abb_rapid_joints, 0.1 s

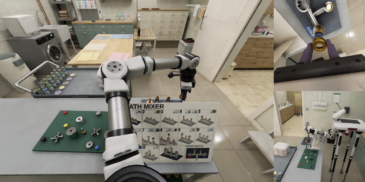R joints -19 108 94 91 68 79 -146, 716 -282 1013, -4 -13 -99, 97 -26 0, 39. Torso joints 662. Base. Camera 254 -1 1461, 75 0 -66, 0 -100 0
MoveAbsJ [-18.8,107.9,94.0,91.3,67.7,79.4,-145.5], vmax, fine, tool0;
g_MoveTo 38.8;
Set_torso [662.1];
Set_base [0.0,0.0,0.0];

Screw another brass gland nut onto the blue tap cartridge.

MoveAbsJ [-18.5,105.8,96.3,92.2,69.7,76.6,-146.0], vmax, fine, tool0;
g_MoveTo 31.0;
Set_base [0.1,0.1,0.0];
